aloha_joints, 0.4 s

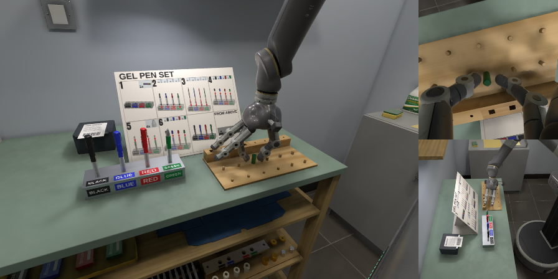R joints 41 52 10 101 -18 33 -93, 529 -279 40, 3 5 -100, 51 86 6, 23, tips 0 -24 176, 30 123 159, 0 22 178, -30 125 157. Torso joints 867. Camera 169 194 389, 69 -56 -46, -62 -79 3
[0.710, 0.904, 0.182, 1.758, -0.323, 0.580, -1.621, 0.15, 0.000, -0.024, 0.176, 0.030, 0.123, 0.159, 0.000, 0.022, 0.178, -0.030, 0.125, 0.157, 0.867]

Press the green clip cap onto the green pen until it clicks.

[0.711, 0.904, 0.184, 1.757, -0.326, 0.582, -1.628, 0.07, 0.000, -0.016, 0.176, 0.030, 0.125, 0.156, 0.000, 0.013, 0.178, -0.030, 0.125, 0.157, 0.867]
